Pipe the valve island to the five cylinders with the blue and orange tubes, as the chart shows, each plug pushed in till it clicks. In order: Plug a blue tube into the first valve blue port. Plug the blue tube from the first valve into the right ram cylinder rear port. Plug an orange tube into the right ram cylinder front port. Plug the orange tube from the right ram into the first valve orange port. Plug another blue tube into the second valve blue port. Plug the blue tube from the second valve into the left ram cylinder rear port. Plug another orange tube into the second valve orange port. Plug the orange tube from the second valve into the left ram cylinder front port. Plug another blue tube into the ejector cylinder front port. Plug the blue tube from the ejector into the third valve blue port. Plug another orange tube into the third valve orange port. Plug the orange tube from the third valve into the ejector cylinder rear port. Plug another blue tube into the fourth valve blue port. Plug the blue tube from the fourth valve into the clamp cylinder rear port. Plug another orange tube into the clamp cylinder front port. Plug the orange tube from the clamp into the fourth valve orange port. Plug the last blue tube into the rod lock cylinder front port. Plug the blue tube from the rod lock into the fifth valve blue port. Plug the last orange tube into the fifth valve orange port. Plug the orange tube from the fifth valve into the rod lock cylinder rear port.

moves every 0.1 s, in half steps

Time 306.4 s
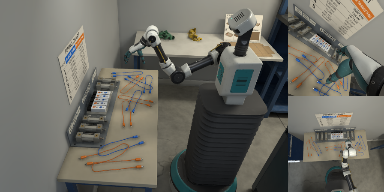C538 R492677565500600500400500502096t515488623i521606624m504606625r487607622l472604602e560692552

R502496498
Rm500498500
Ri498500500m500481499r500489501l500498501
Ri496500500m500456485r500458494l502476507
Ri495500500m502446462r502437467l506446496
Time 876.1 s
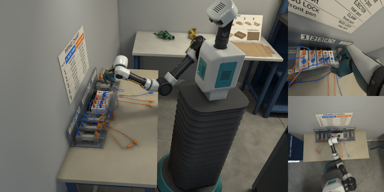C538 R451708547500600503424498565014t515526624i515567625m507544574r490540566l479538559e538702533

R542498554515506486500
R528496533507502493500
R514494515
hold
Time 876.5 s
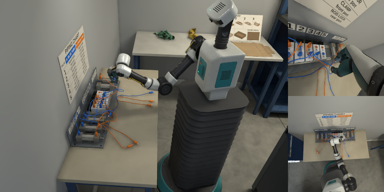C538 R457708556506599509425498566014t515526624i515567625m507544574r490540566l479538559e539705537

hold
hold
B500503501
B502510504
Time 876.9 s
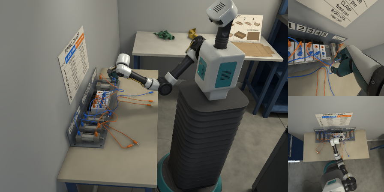C538 R457708555506599509425498566014t515526624i515567625m507544574r490540566l479538559e539705537

B504521508
B505532513
B506542517
R503496492 B507551520
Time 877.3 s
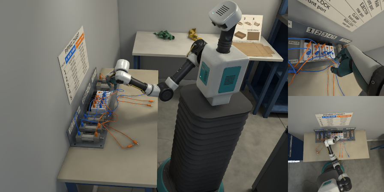C538 R456708533506599509422498563014t515526624i515567625m507544574r490540566l479538559e539704521

B508558523
B509563525
B510567527
B510566526
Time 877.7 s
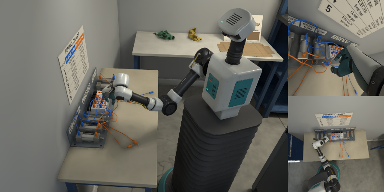C538 R457708494505599510418498557014t515526624i515567625m507544574r490540566l479538559e540704490

B509566526
B508562525
B508558524
R504496500500500500500 B507550520
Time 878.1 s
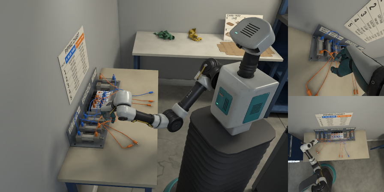C538 R461708458504599511414498551014t515526624i515567625m507544574r490540566l479538559e544705459

R500498504 B506543517
B505532513
B504521509
B502510504
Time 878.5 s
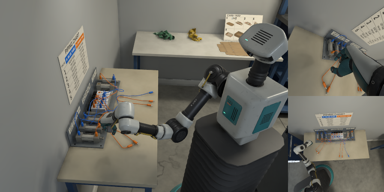C538 R464708440504599511412498548014t515526624i515567625m507544574r490540566l479538559e547705442

hold
hold
hold
hold
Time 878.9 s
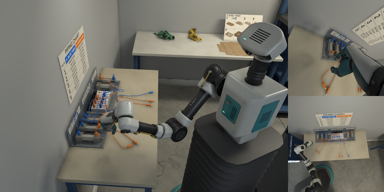C538 R464709442504599510412499548014t515526624i515567625m507544574r490540566l479538559e548705441

hold
hold
hold
hold
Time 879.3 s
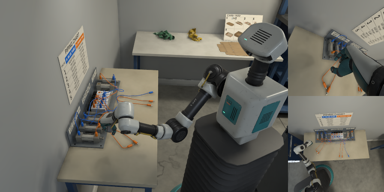C538 R464708441504599511412498548014t515526624i515567625m507544574r490540566l479538559e548704441

hold
hold
R504498498508502497500
R506504497515506492500
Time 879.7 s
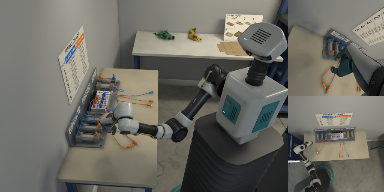C538 R464709441506599514413498549014t515526624i515567625m507544574r490540566l479538559e547704441

R514522496528512483500
R524540499539516474500
R538562500549520466500
R549578503554520462500
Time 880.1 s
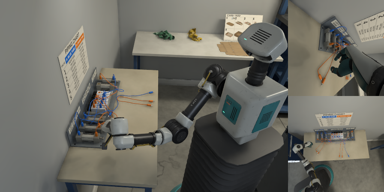C538 R470718442527589538419499559014t515526624i515567625m507544574r490540566l479538559e547701437

R549582505550520460500
R547578507546520461500
R542572511537516468500
R538570518528512477500
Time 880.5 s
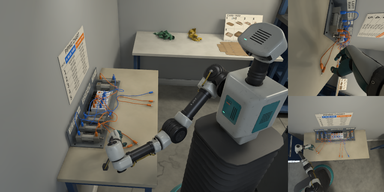C538 R479733445551565556426500568014t515526624i515567625m507544574r490540566l479538559e545698434

R530554519515506486500
R522536516
R513516507
R506506501
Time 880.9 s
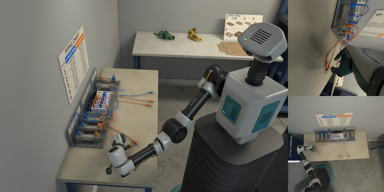C538 R483740448555560558428500569014t515526624i515567625m507544574r490540566l479538559e546699436

hold
hold
hold
R511504507
R520514514
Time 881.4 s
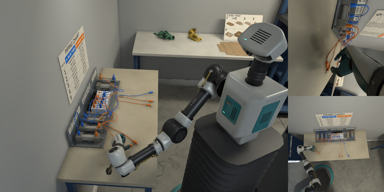C538 R483741448555560558428500569014t515526624i515567625m507544574r490540566l479538559e546700436

R524524517
R520524516
R513524511
R509520505
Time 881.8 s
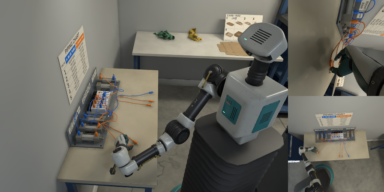C538 R487746451555560558428500569014t515526624i515567625m507544574r490540566l479538559e550704438

R506516501
R504510500
R502504500
hold
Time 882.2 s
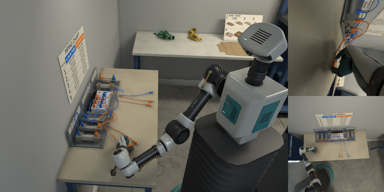C538 R487749451555560558428500569014t514526624i515567625m507544574r490540566l479538559e550704438

hold
Ri500501501
R502496500t501506500i500497501
hold
Rt500505500i500494500
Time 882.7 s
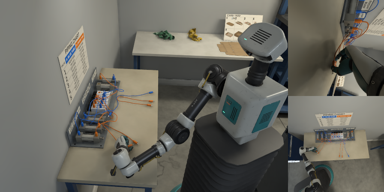C538 R487749451555560558428500569008t515531624i515565626m507544574r490540566l479538559e550704438

Rt500503499i500495499
Rt501509498i502489497m500500498r500501498l500501498
Rt501511497i502488496m500500497r500500497l501500497
Rt501507498i501492498r500500498l501500498
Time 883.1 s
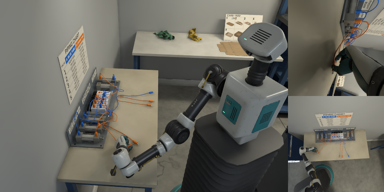C538 R487749451555560558428500569002t515534624i516559625m507544572r490540564l479539557e550704438

Rt500501500i500499500m500500501r500500501l500500501
Rt500501500i500501500m500500503r500500503l500500503
Rt501505499i501496499m500500501r500500501l500500501
Rt501510497i501491497m500500497r500500497l500501498
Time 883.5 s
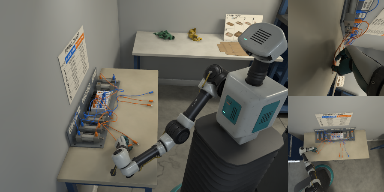C538 R487749451555560558428500569003t515534624i516560625m507544573r490540565l479539559e550704438

Rt501510497i502490497l501500497
Rt501510497i502490497m500500497r500500497l501500497
Rm500500497r500500497l501500498
Rt501512496i502488496m500500497l500500498
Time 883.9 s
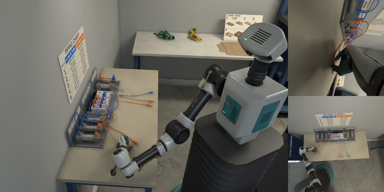C538 R487749451555560558428500569002t515535624i516559625m507544569r491540561l480539555e550704438

Rt501515495i502485495m500500497r499500497l500500498
Rt502517494i503483493m500500497l500500498
Rt502514495i502485494m500500497r500501497l500501498
R502492500498500502500t502515495i502485494m500500497
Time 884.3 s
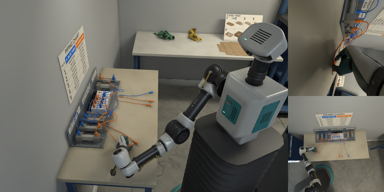C538 R487749451555560558428500569002t514535624i516558625m507544565r490540558l479540552e550704438

R500484502494498505500t503518493i503483493m500501498l500501499
R499468506491494507500t503519493i503483493m500501498r499501499l500501499
R495454511485488514500
R496446515480484518500t503519493i502482493r500502499l500501499
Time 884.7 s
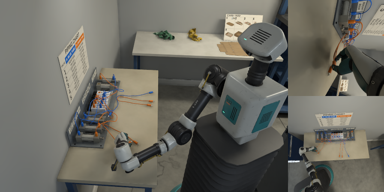C538 R485743453547568555424500565002t514535624i516558625m507545563r490541556l478541551e554708440

R494446517474482521500t503520493
R494450517474480521500t504521492i504480492
R492454515472480521500t504523491i504479491
R492456515472482519500
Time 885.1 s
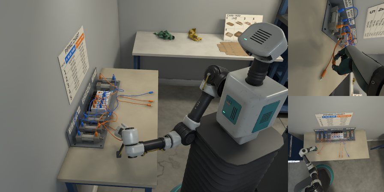C538 R483734456530584546416500554000t513536624i521557625m507545562r490543556l478542551e561714445

R490454517470482519500i499479490
R490452519470484519500
R490450521468488520500t508522491
R490446523468492520500
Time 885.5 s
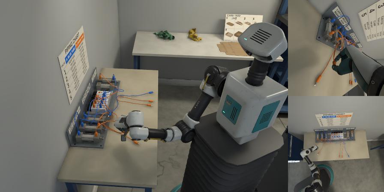C538 R480726459514595529411499545002t514535624i516558625m507545562r490543556l478542551e563717451

R489438525466496520500i504480491
R489432527466498522500
R487430530466502522500
R489430531466504520500
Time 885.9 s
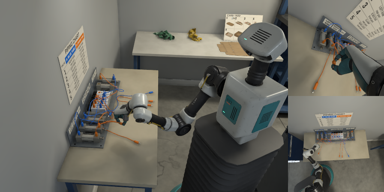C538 R477713464499600506411497545001t516535624i517558625m507545562r490543556l478542551e558718464

R489428531466506520500
R489428531466506522500
R489430531466508524500
R487432532468508524500
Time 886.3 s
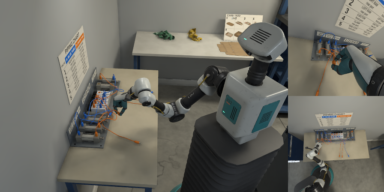C538 R473700470484597483414494551001t516535624i517558625m507545562r490543556l478542551e552714485

R485436532470508523500
R479446532472506523500
R472466537476508521500
R462480540480508518500
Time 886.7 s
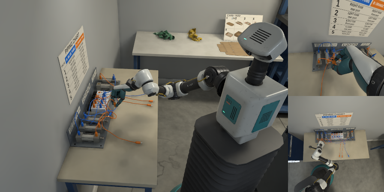C538 R468691477469589468418491556001t516535624i517558625m507545562r490543556l478542551e554700517

R451500544484510516500
R437520549488510515500
R429540552489510513500
R427554552493508513500
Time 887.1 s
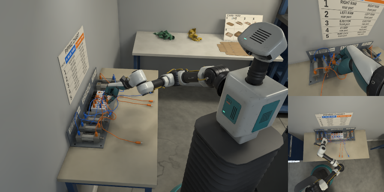C538 R455696487459583463422489562001t516535624i517558625m507545562r490543556l478542551e557686533

R437568545495506511500
R446580538495506511500
R459590529495504511500
R470596521497502508500
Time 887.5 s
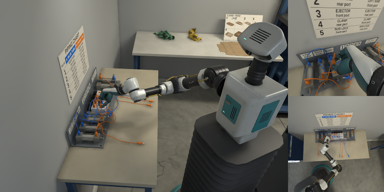C538 R445712494453579461425487565001t516535624i517558625m507545562r490543556l478542551e560696527

R481592512499502506500
R491582505
R496560500
R500538500500500502500
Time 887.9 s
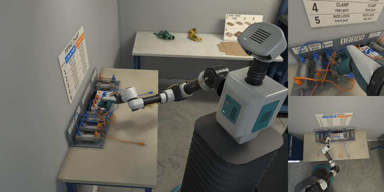C538 R442727496451578461425486565001t516535624i517558625m507545562r490543556l478542551e562704519

R502518500
hold
Rt501523491i502478490
hold
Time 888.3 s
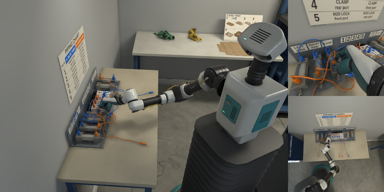C538 R442728496450577460425485565001t515536624i521558625m507545562r490543556l478542551e563705518

hold
hold
hold
R500498498
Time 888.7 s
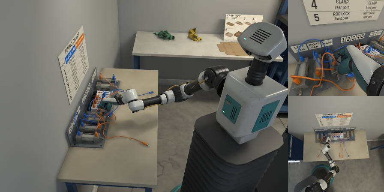C538 R442728496450577461425485565000t507540622i523556625m507545562r490543556l478542551e563705518

hold
hold
hold
hold
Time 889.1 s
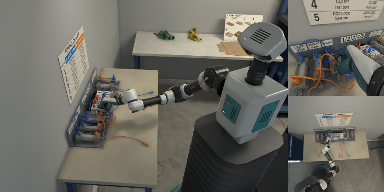C538 R442729496450577460425485565000t507540622i523555625m507545562r490543556l478542551e563706518

hold
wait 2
R500496498500498498500
R500494498501494494500
R498492500501488488500
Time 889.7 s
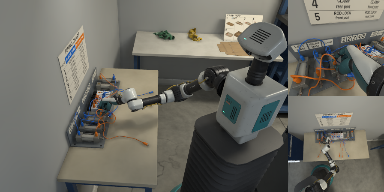C538 R442728496454579459423487563000t507540622i523555625m507545562r490543556l478542551e562705518

R498492500500482482500
R498492502499478476500
R498492502499476474500
R496492500499476474500
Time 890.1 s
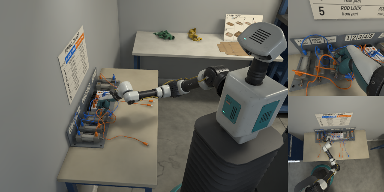C538 R442728496473584453414501551000t506540622i523555625m507545562r490543556l478542551e557699521

R496494500499476476500
R496496500499476474500
R498496502499476474500
R498498500499476474500
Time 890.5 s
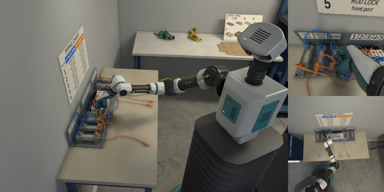C538 R442728496497586450408517536000t506540622i523555625m507545562r490543556l478542551e548695519

R498500498499476476500
R498500498500478478500
R498498498500482482500
R500498498501488488500
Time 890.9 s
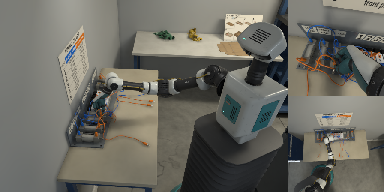C538 R442729496516585450408531523000t506540622i523555625m507545562r490543556l478542551e539691511

R502498498499492492500
hold
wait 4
R504496500
hold
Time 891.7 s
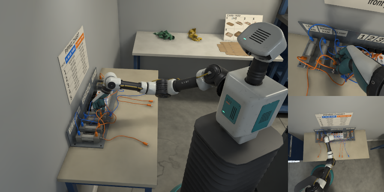C538 R442729496519584450408533520000t506540622i523555625m507545562r490543556l478542551e536690509

hold
R504494500
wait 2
R504498500502500500500
R504502500504500498500
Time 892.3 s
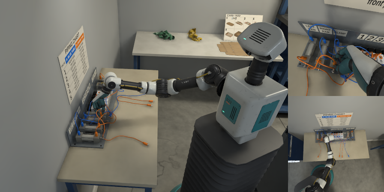C538 R442729497519585450408533520000t506540622i523555625m507545562r490543556l478542551e536690509

R504504498
R504506498
R504506498
R504508500
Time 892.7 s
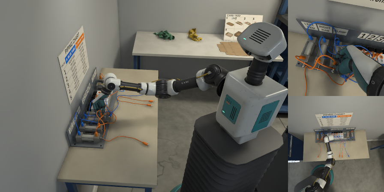C538 R442731496520585451408534521000t506540622i523555625m507545562r490543556l478542551e536690508

R504506500
R504506498
R504506498
R506510497
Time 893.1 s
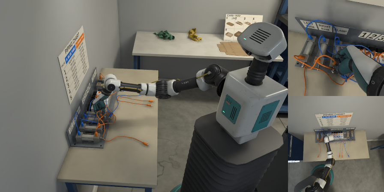C538 R442732496520585451408534521000t506540622i523555624m507545562r490543556l478542551e536691507

R506510499
R502496500
hold
hold
